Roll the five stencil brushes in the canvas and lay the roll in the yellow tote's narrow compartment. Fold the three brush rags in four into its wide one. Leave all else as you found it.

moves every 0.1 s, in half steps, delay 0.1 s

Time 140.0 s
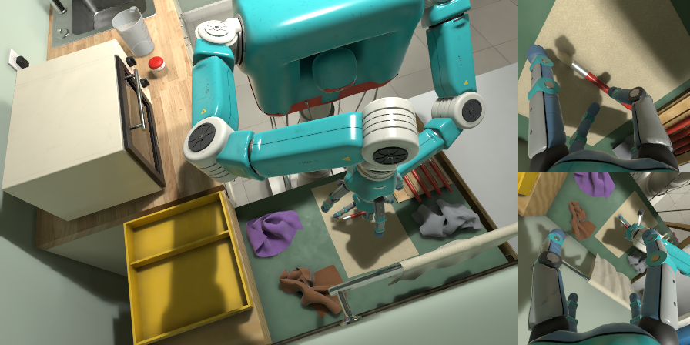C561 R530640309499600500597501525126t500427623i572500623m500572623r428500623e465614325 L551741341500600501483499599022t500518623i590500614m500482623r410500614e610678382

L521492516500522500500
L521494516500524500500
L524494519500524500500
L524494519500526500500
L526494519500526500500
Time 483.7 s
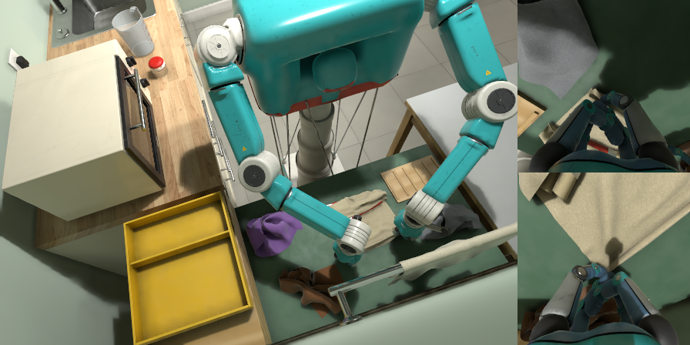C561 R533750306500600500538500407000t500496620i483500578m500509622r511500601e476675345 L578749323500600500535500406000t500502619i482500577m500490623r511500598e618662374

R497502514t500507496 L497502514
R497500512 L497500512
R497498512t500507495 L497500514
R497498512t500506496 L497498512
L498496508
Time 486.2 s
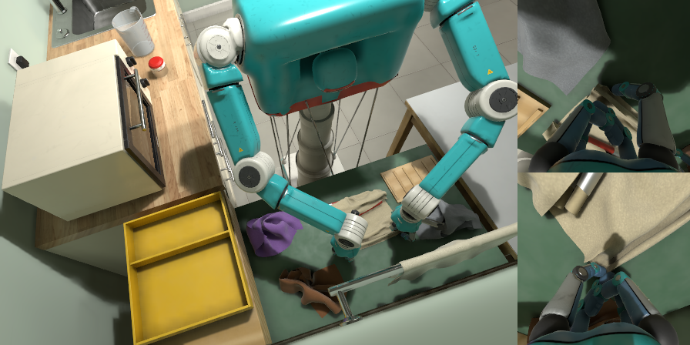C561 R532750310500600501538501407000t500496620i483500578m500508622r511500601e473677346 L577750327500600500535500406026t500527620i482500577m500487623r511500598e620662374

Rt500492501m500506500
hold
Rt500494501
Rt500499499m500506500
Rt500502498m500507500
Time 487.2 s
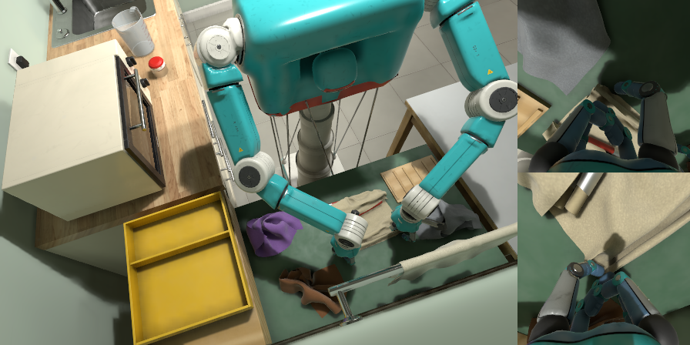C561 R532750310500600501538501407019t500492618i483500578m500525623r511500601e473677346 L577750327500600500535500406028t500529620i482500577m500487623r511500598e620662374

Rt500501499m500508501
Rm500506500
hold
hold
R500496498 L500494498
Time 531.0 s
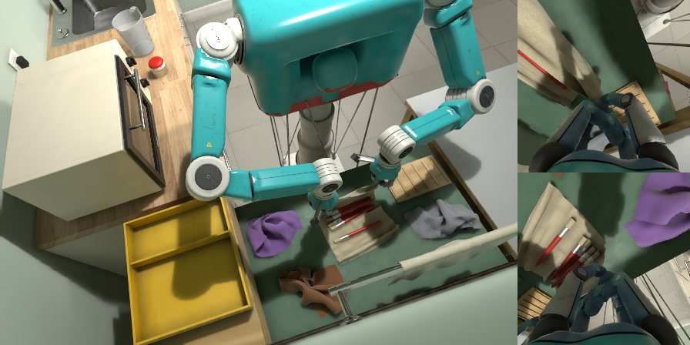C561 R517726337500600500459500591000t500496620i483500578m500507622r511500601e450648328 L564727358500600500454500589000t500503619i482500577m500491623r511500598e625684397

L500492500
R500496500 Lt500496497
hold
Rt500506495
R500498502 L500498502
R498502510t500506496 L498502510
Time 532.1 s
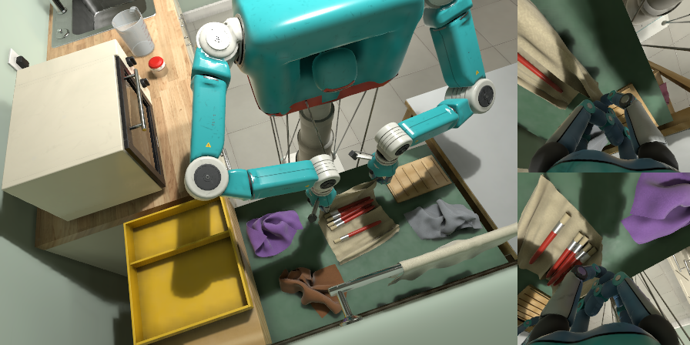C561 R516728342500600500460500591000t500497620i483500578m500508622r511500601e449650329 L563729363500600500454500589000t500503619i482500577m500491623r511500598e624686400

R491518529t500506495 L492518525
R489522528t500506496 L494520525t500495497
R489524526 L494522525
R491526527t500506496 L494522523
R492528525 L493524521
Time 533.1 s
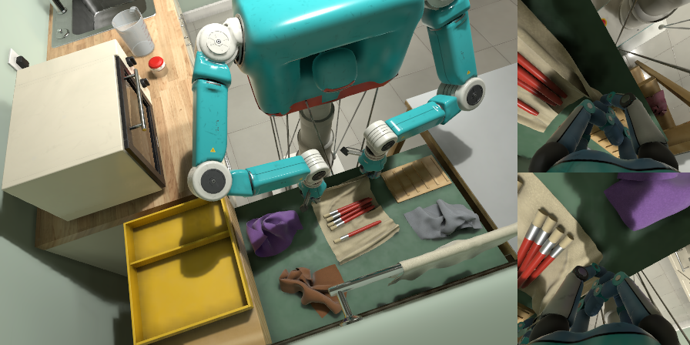C561 R511743354500600500459500591000t500497620i483500578m500508622r511500601e448661334 L559742374500600500454500589000t500503619i482500577m500491623r511500598e623692408

R496510507 L496508507t500496497
hold
hold
hold
R504484493500508500500 L504484493500510500500
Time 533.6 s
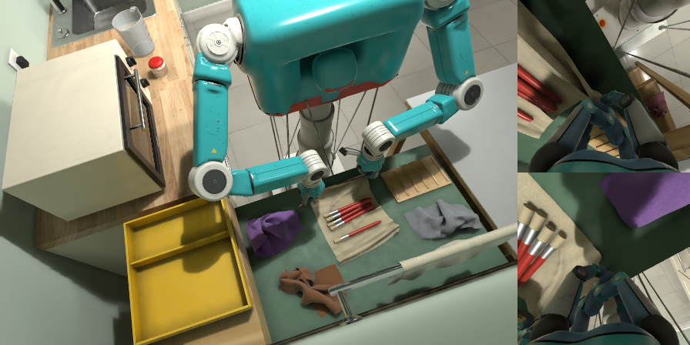C561 R511745355500600500459500591000t500497620i483500578m500508622r511500601e448662334 L559744374500600500454500589000t500503619i482500577m500491623r511500598e623692409

R508472484500518500500 L508472484500518500500
R509466480500522500500t500505497 L509468480500520500500
R509468482500522500500 L507468479500522500500
R509468480500524500500 L507470479500524500500
R510470478500524500500 L508472477500524500500e512474468
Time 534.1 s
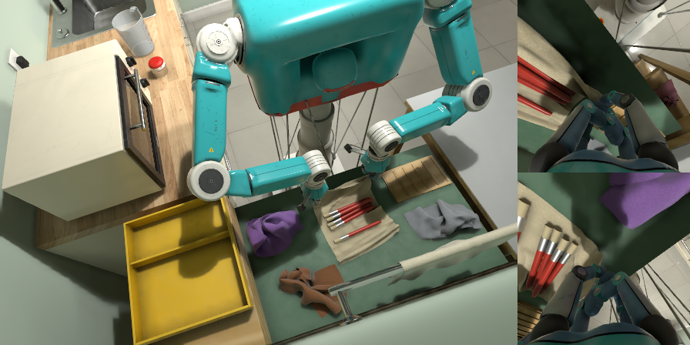C561 R513737350500600500479500598000t500497620i483500578m500508623r511500601e447659333 L561736369500600500473500596000t500503619i482500577m500491623r511500598e626687402

R510474476500526500500t500506496 L508476475500526500500
R510480476500528500500t500505496 L509480473500528500500t500495497
R508484475500530500500 L507482473500528500500
R509486473500530500500t500505496 L507484471500530500500
R507486471500532500500 L508486469500534500500
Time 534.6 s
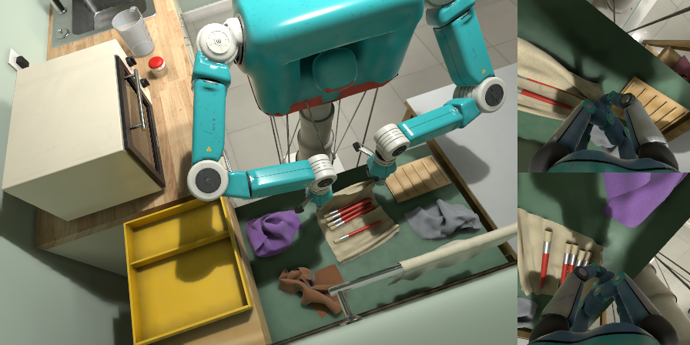C561 R516732342500600500506500600000t500497619i483500578m500508622r511500601e447657332 L563732362500600500500500600000t500503619i482500577m500491623r511500598e628680394

R510488470500534500500t500506496 L507488467500534500500
R510490468500536500500 L507488467500536500500
R510490470500536500500 L507490465500536500500
R510492468500536500500t500506496 L505494464500536500500
R510496468500536500500 L505496464500538500500t500496497
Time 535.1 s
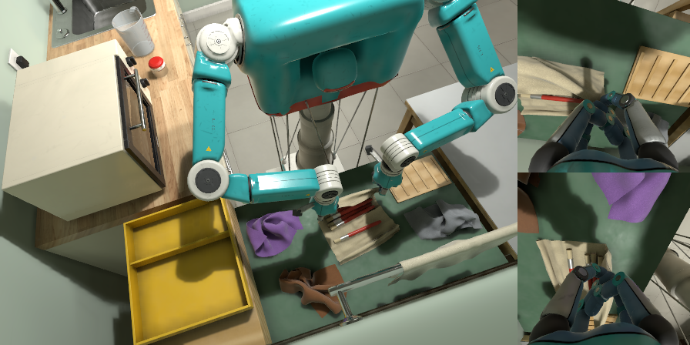C561 R519730333500600500539500592000t500497619i483500578m500508623r511500601e449658332 L565730352500600500533500594000t500503619i482500577m500491623r511500598e628673387

R510502468500536500500 L505500466500538500500
R512506470498536500500 L502506468500536500500
R513510472498534500500t500505496 L500510467500536500500
R515514473500532500500 L498512467498536500500
R515516473500532498500t500505497 L498516468500534500500
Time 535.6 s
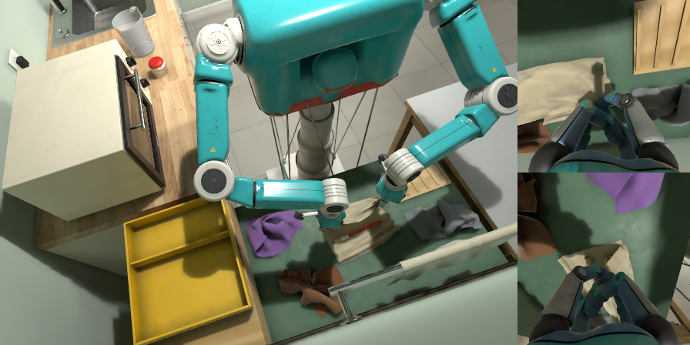C561 R522733324499600500567500574000t500498619i483500578m500508623r511500601e453660333 L565732342500600500564500577000t500503619i482500577m500491623r511500598e626669382

R515518475498530500500 L497518470500532500500
R514518479498528500500 L497518472500530500500
R511518480500526500500t500504498 L498518475500528500500
R511520480500524500500 L496518476498524500500
R511520480500522500500t500505496 L496520476498522500500
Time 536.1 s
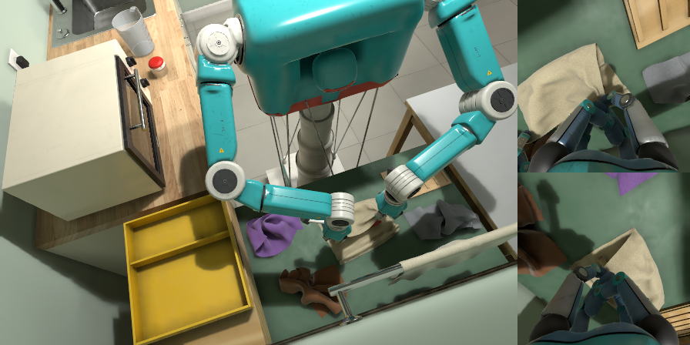C561 R526739318500600500584500554000t500498619i483500578m500509623r511500601e459664335 L565738334500600500583500556000t500503619i482500577m500491623r511500598e620668378

R510522484498518500500 L495522478500522500500
R510524486498518500500 L495524480500520500500
R510524486500518500500 L495524480500518500500t500495497
R512522487500516500500 L496522483500516500500
R506514493 L496512491498510500500
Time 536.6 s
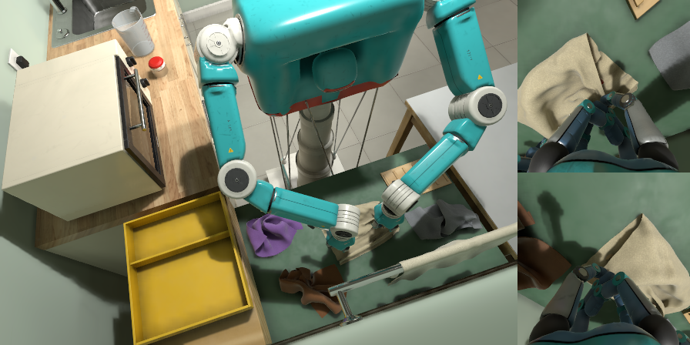C561 R529746313500600500592500538000t500498619i483500578m500508623r511500601e466668337 L563746328500600500592500540000t500502619i482500577m500491623r511500598e613669376

L499502498498504500500
hold
hold
Lt500496497
L500498502t500497498
hold
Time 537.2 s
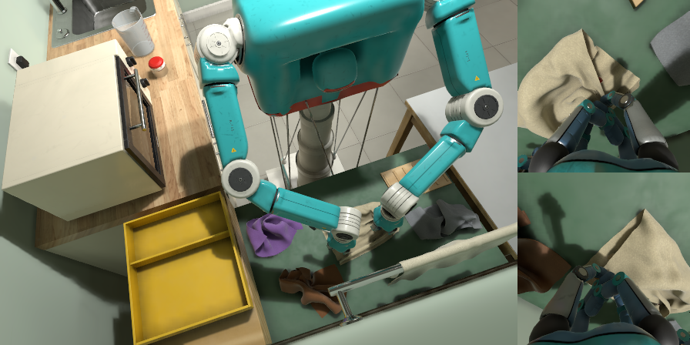C561 R529747313500600500593501538000t500498619i483500578m500508623r511500601e466668338 L563746327500600500593500538000t500502619i482500577m500491623r511500598e612669376

hold
hold
Rt500505497
hold
hold
Rt500504498
hold
Rt500505496
Lt500496497
hold
hold
hold
Lt500495497
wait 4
R500498500 Lt500496497
R501502496 L500502500t500497498
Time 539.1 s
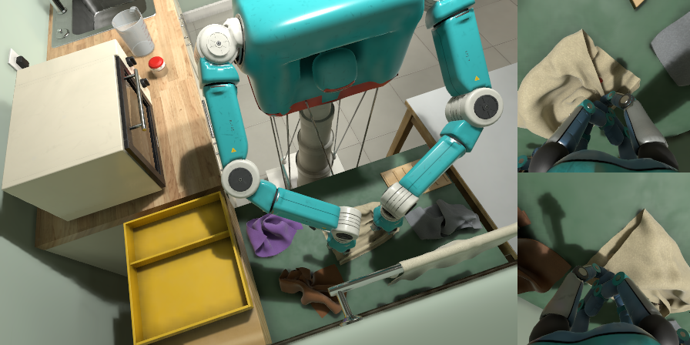C561 R529747313500600500593501538000t500498619i483500578m500508623r511500601e466668338 L563746327500600500593500538000t500502619i482500577m500491623r511500598e612669376

R501506494 L500506500
R501508496 L500510500
R500510498500502500500t500505497 L500510500
R500510500 L500508502
R499510504 L499508504
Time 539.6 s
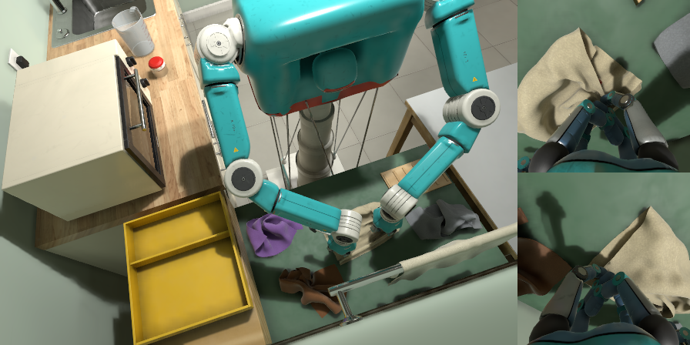C561 R529749312500600500593500537000t500498619i483500578m500509623r511500601e468669339 L563749327500600500592500538000t500502619i482500577m500491623r511500598e611670376

R498504510t500504498 L496504507
R496498515 L495500511
R493498519t500505496 L494498515
R493498521 L495498519
R491498518 L495498519t500496497
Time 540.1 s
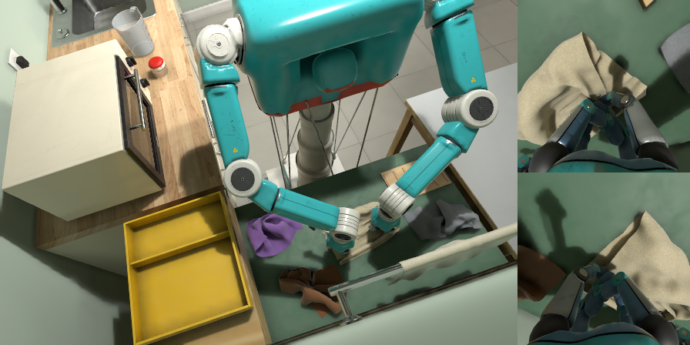C561 R528751315500600500593500537000t500498619i483500578m500509623r511500601e465670339 L562750329500600500593500538000t500502619i482500577m500491623r511500598e612671377

R493498519 L494498517
R493496519 L494496515
R494496517 L497496514
R494498515 L497498514t500495497
R497498514 L495498511
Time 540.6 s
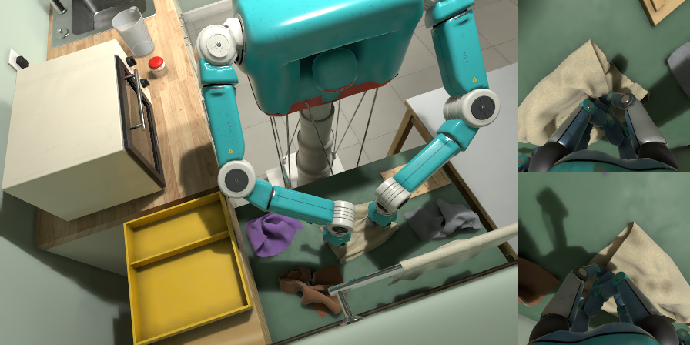C561 R527751319500600500593500537000t500498619i483500578m500508623r511500601e462671339 L561750333500600500592500538000t500502618i482500577m500491623r511500598e613672378

R497498512t500506496 L495498511
R497498512 L495498511
L498498508e502496499
Rt500505496 Lt500496497
Lt500497498
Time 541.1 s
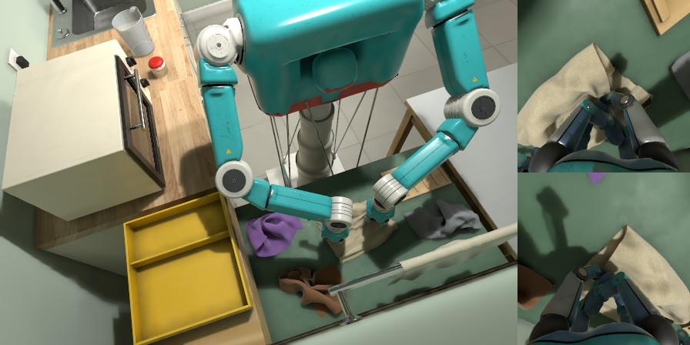C561 R526751322499600500593501537000t500498619i483500578m500509623r511500601e461672340 L560750336500600500593500538000t500502619i482500577m500490623r511500598e614672378

R500496502t500505497
hold
hold
Rt500504498
hold
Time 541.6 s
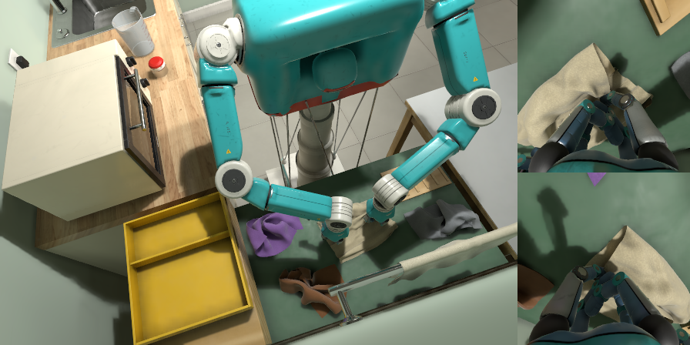C561 R526751322500600500593500537000t500498619i483500578m500509623r511500601e461671340 L560750336500600500592500538000t500502619i482500577m500491623r511500598e614672378

R498498501 L501496502
R492498500t500505496 L509496504
R488496499 L514496508
R484496498 L518498511
R482496499 L520498511t500496497
R482496499 L519498513
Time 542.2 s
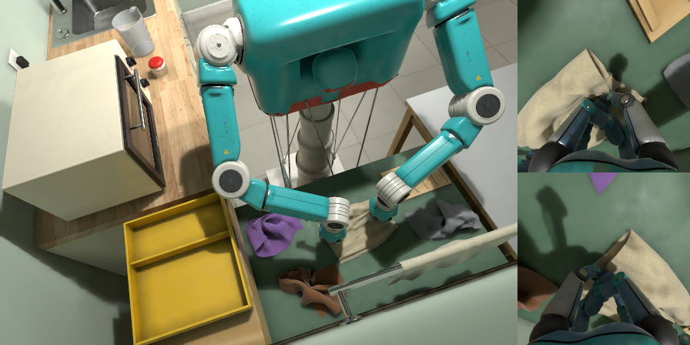C561 R523751321499600500593501537000t500498619i483500578m500509623r511500601e457671339 L563750337500600500593500538000t500502619i482500577m500491623r511500598e618671380

R481498501e483494496 L517496515
R483498502 L513496514
R487496501t500505496 L510498509t500495497
hold
hold
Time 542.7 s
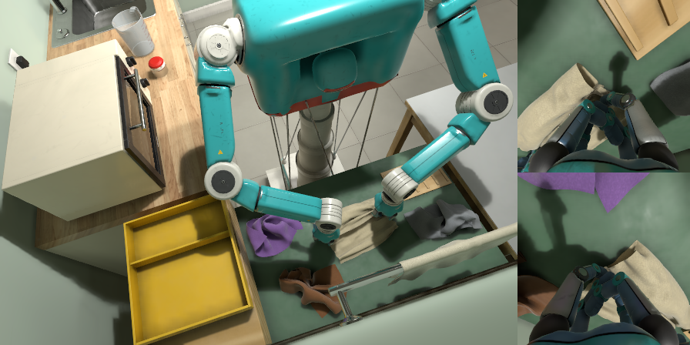C561 R519750321500600500593500537000t500498619i483500578m500509623r511500601e454670339 L567750340500600500592500538000t500502618i482500577m500490623r511500598e622672382

R500498502
hold
Lt500506502
Rt500505497
hold
Lt500506501m500507496
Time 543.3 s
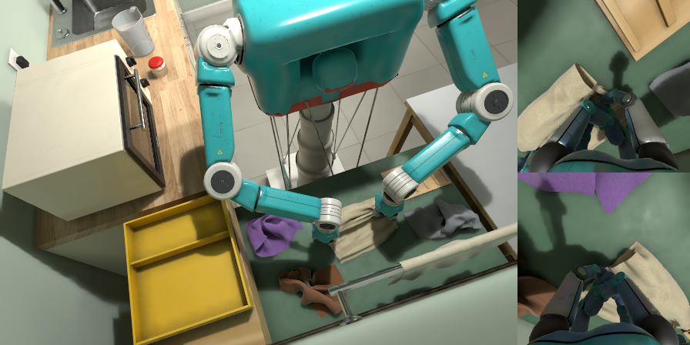C561 R519750321500600500593500537000t500498619i483500578m500509623r511500601e454670339 L567750340500600500592500538001t500508620i482500577m500494622r511500598e622672382

Rt500504498 Lt500506501
Lt500506501
Lt500506501
Rt500505496 Lt500506501
Lt500506501
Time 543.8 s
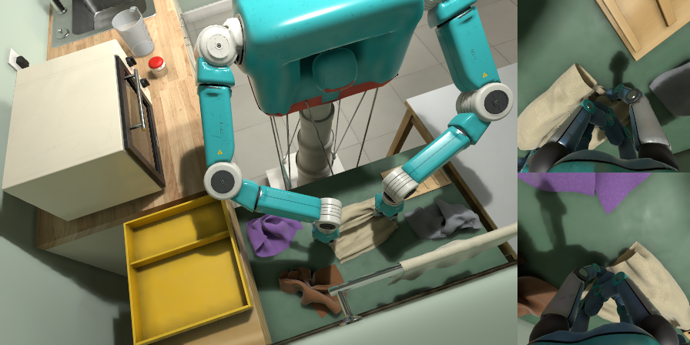C561 R519750321499600500593501537000t500498619i483500578m500509623r511500601e454670339 L567750340500600500592500538004t500516622i482500577m500499619r511500598e622672382

Lt500506501
Lt500506500
Lt500505500
hold
Rt500490502 Lt500500499
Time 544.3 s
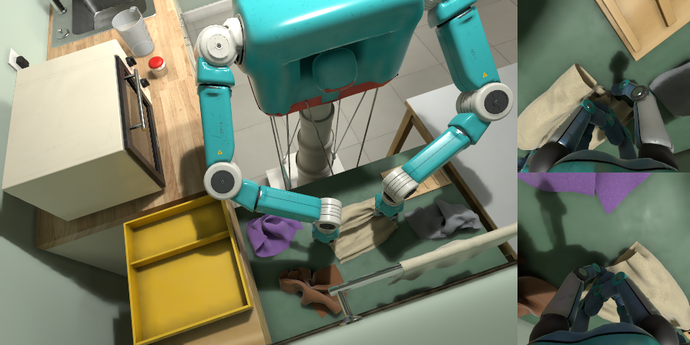C561 R519750321500600500593500537000t500498619i483500578m500509623r511500601e454670339 L567750340500600500592500538012t500524623i482500577m500499618r511500598e622672382

hold
Rt500490502
Rt500490501 Lt500499499
Rt500490501 Lt500499499
Rt500492500 Lt500499499
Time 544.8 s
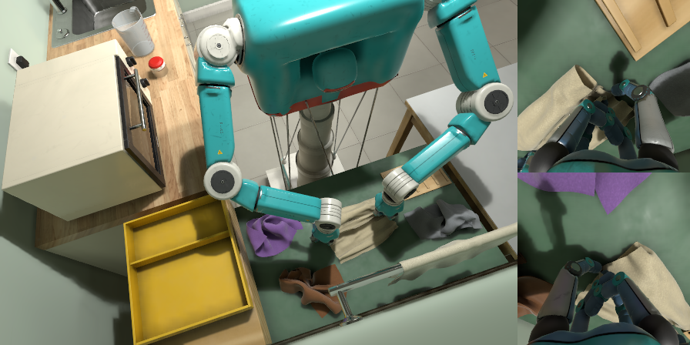C561 R519750321500600500593500537005t500483621i483500578m500502619r511500601e454670339 L567750340500600500592500538010t500523621i482500577m500499618r511500598e622672382

Rt500497499 Lt500499499
Lt500499499
Rt500502498 Lt500499499
Rt500503497 Lt500499499
Lt500498499
Rt500502498
Lt500498499
R498492501500498500500 L500492502500502500500t500499499
R496480499500496500500 L502480500500504500500t500499499
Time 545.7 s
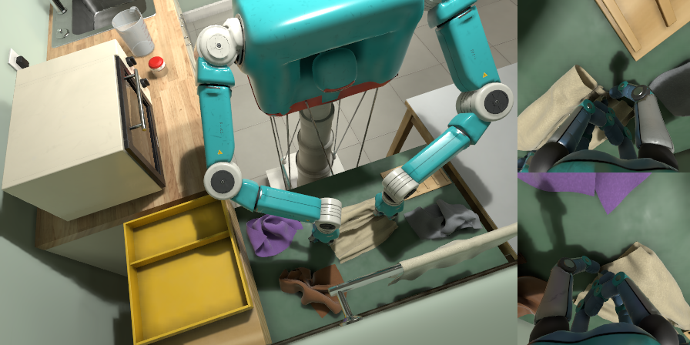C561 R519750321500600500593500537005t500483617i483500578m500501619r511500601e454670339 L567750340500600500593500538007t500519619i482500577m500499618r511500598e622671382

R497472497500494500500 L504472499500506500500t500499499
R497472495500492500500 L504472499500506500500t500499499
R499476496500490500500t500499501 L504478499500510500500t500499499
R499484496500484500500 L505484497500516500500t500499499
R501488496500476500500t500499501 L505488497500520500500t500499498
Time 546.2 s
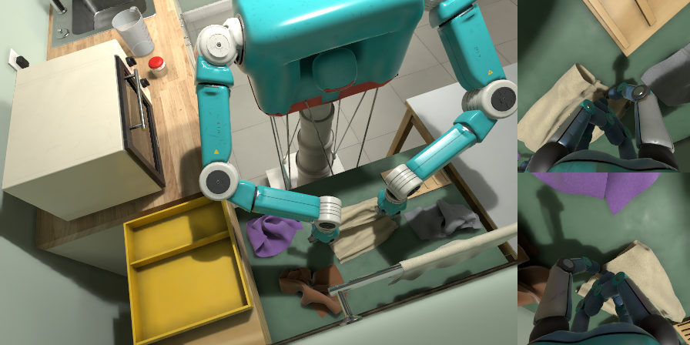C561 R518745320499600500590500544005t500483617i483500578m500501619r511500601e452667336 L569744339500600500595500530005t500518617i482500577m500499618r511500598e625668380

R503490495500474500500t500499501 L503490497500522500500t500498498
R506490491500474500500t500499502 L503490495500524500500
R508490492500472500500t500498502 L505490495500524500500
R509490490500470500500t500498502 L505490495500526500500
R509490488500468500500t500498502 L506490493500528500500
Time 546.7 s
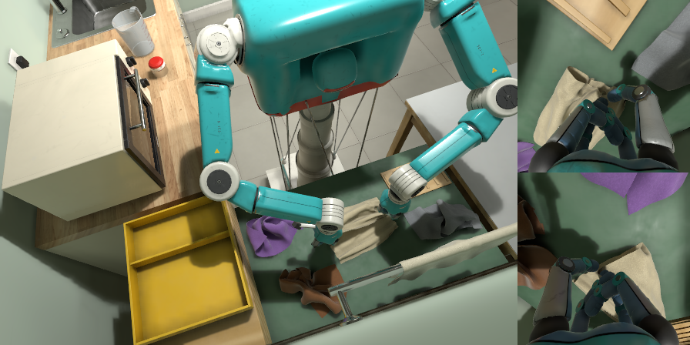C561 R520742318499600500575500566007t500481620i483500578m500501619r511500601e454664335 L570742338500600500600500509003t500516615i482500577m500499618r511500598e625665379

R509492488498466500500t500498502 L506492491500528500500
R512492487498464500500 L506492491500530500500t500500501
R512492487500464500500 L506492491500530500500
R512494487500464500500 L506494491500530500500t500501501
R512496487500464500500 L504496493500532500500t500501501
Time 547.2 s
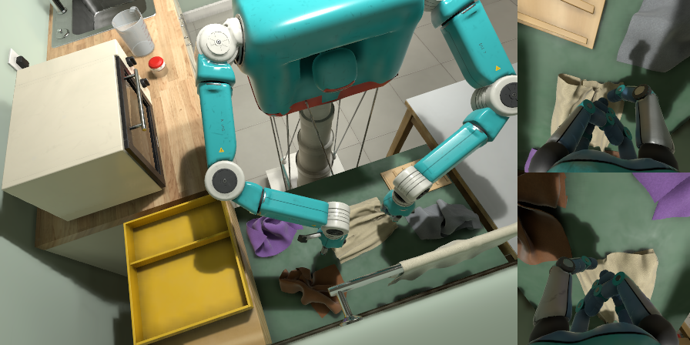C561 R523741313500600500546500589009t500479622i483500578m500501619r511500601e459661333 L572741335499600500597501477003t500516616i482500577m500499618r511500598e626662377

R509498488500464500500 L504496493500534500500t500501502
R509498490500464500500 L504496493500534500500
R509496490498464500500 L504498493500532500500t500500499
R511496490498464500500 L504500493500530498500t500502499
R509500490500466500500 L503500495500530498500
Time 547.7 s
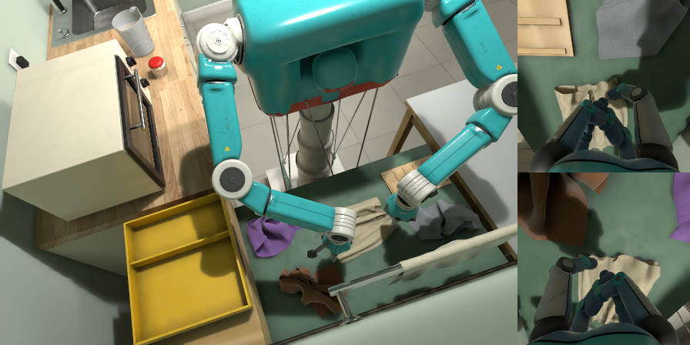C561 R526741310500600500516500599009t500479622i483500578m500501619r511500601e463660333 L573741333499600500587501451004t500517617i482500577m500499618r511500598e625660376

R509500490500468500500 L501498494500530500500t500501499
R506500491500470500500 L501498494500528500500t500499499
R506500491500470500500 L503500495500528500500e496490493
R508500492498472500500 L503500495500526500500t500498499
R508500494498474500500 L503500495500524500500t500499499
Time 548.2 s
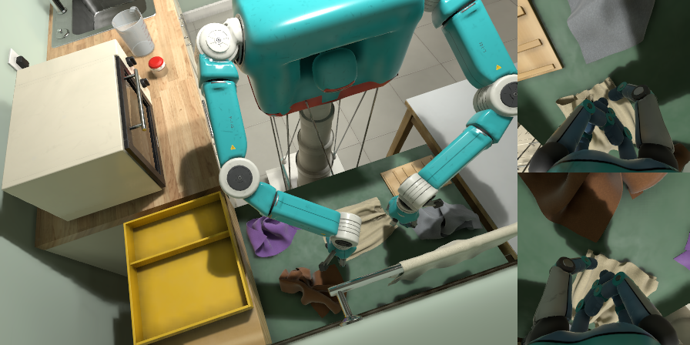C561 R528742307500600500486500599009t500479622i483500578m500501619r511500601e467659333 L574741331500600501570501428005t500517616i482500577m500499618r511500598e624658374

R505502495500476500500 L501502496498522500500t500499499
R505502495500476500500 L501502496498522500500t500499499
R505502495500478500500 L501502496500520500500t500499499
R505502495500480500500 L501502496500518500500t500499499
R503502495500480500500 L501502496500520500500t500499499
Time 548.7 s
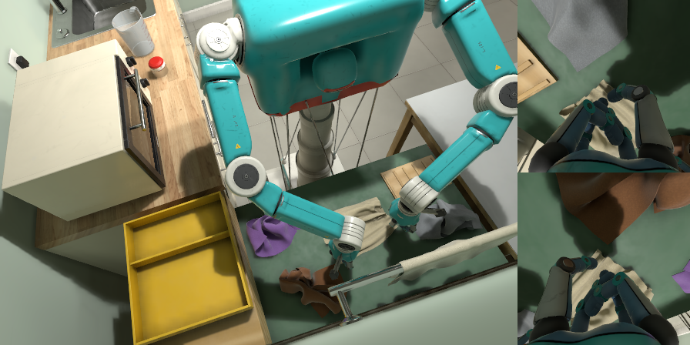C561 R530743305500600500464500593009t500479622i483500578m500501619r511500601e471660334 L574743329500600500554500416003t500516614i482500577m500499618r511500598e623658373

R503500497500482500500 L502500499500516500500t500499499
R502498499 Lt500499499
hold
hold
Lt500502500m500494504
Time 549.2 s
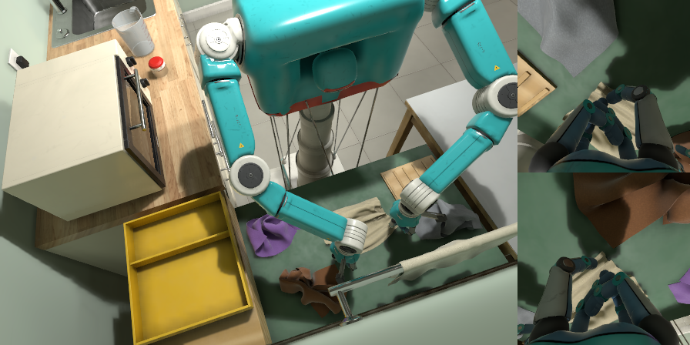C561 R530744304500600500455500589009t500479622i483500578m500501619r511500601e472660334 L575743328500600500546500411002t500514613i482500577m500499618r511500598e623658373

Lm500496500
Lm500496500
Lt500501501m500496500
Lm500496500
Lm500496501
Lt500500501m500496501
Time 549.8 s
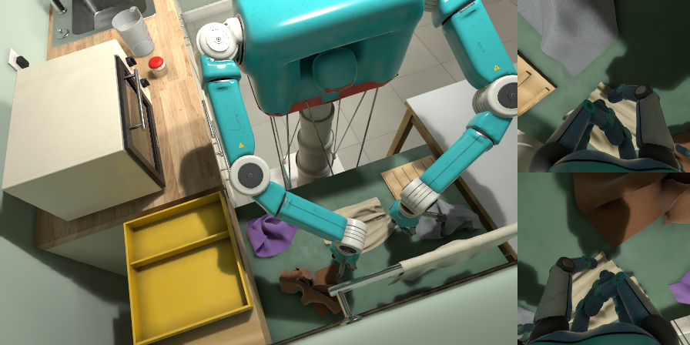C561 R530744304500600500455500589009t500479622i483500578m500501619r511500601e472660334 L575743329500600500546500411010t500516613i482500577m500493619r511500598e623658373

Lm500495501
Lt500501501m500495501
Lt500501501m500495501
Lt500501502m500494502
Lt500501502m500494502
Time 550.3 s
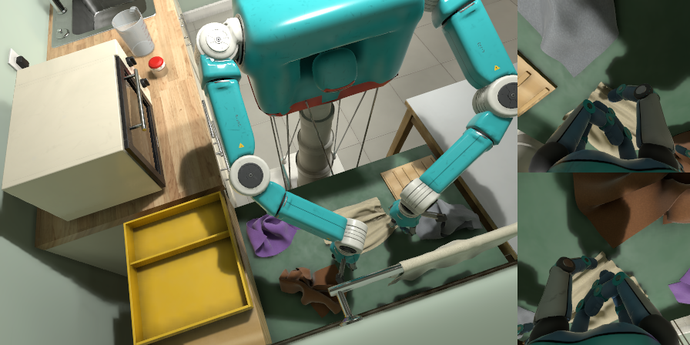C561 R530744304500600500455500589009t500479622i483500578m500501619r511500601e472660334 L575743329500600500546500411017t500517615i482500577m500487621r511500598e623658373

Rm500509504 Lt500501502m500494502
Rm500506501 Lt500501502m500495501
Rm500506501 Lt500501502m500495501
Rm500506500 Lt500502502m500495500
Rm500507501 Lt500502502m500497500
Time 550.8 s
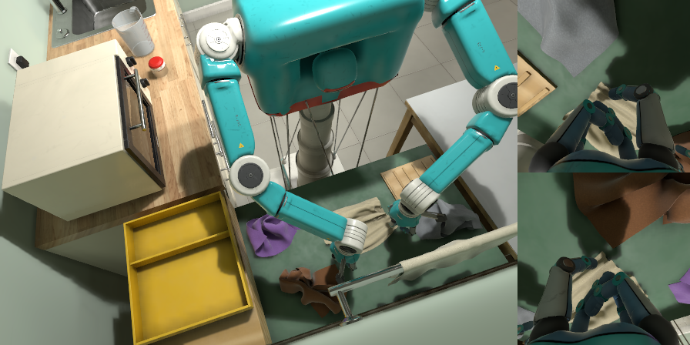C561 R530744304500600500455500589015t500479622i483500578m500507620r511500601e472660334 L575743329500600500546500411026t500519618i482500577m500479623r511500598e623658373

Rm500508501 Lt500502502m500498500
Rm500508502
Rm500509502 Lt500501501
Rm500509502
hold
